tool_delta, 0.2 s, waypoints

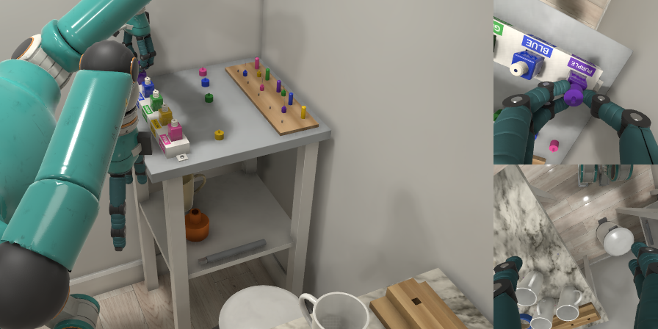R -170 606 691, 0 100 0, 0 0 100, 126, tips 0 -75 146, 12 74 147, -12 74 147. L -273 759 1443, 0 100 -1, -72 1 69, 13, tips 0 15 145, 12 -15 147, -12 -14 146. Base. Camera 847, 1 60 80, 100 -2 0

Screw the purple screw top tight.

R500500500 L500500499500500499488t500499500i500501500m500501499 B500500500
